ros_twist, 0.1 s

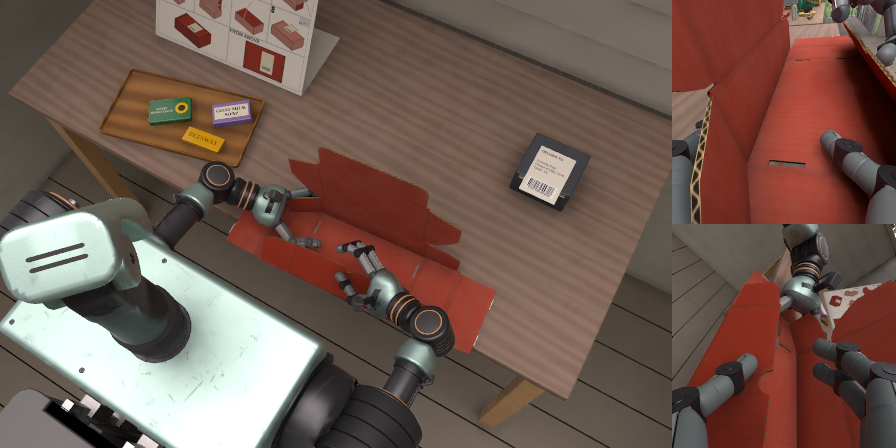R 365 -9 858, 23 91 -34, 63 13 76, 48, tips 0 -32 145, 12 33 147, -12 33 147. L 434 93 800, 26 -89 -37, -97 -21 -15, 65, tips 0 41 145, 12 -42 147, -12 -41 147. Base. Camera 15 -281 2030, 32 26 -91, 52 -85 -6

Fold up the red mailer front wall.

right_twist: {linear: {x: 0.000, y: 0.000, z: 0.000}, angular: {x: 0.00, y: 0.00, z: 0.00}}
right_gripper: {position: 0.044}
right_thumb: {thumb_x: 0.000, thumb_y: 0.000, thumb_z: 0.000}
right_index: {index_x: 0.000, index_y: 0.000, index_z: 0.000}
right_middle: {middle_x: 0.000, middle_y: 0.000, middle_z: 0.000}
left_twist: {linear: {x: 0.000, y: 0.000, z: 0.000}, angular: {x: 0.00, y: 0.00, z: 0.00}}
left_gripper: {position: 0.065}
left_thumb: {thumb_x: 0.000, thumb_y: 0.000, thumb_z: 0.000}
left_index: {index_x: 0.000, index_y: 0.000, index_z: 0.000}
left_middle: {middle_x: 0.000, middle_y: 0.000, middle_z: 0.000}
cmd_vel: {linear: {x: 0.000, y: 0.000}, angular: {z: 0.00}}
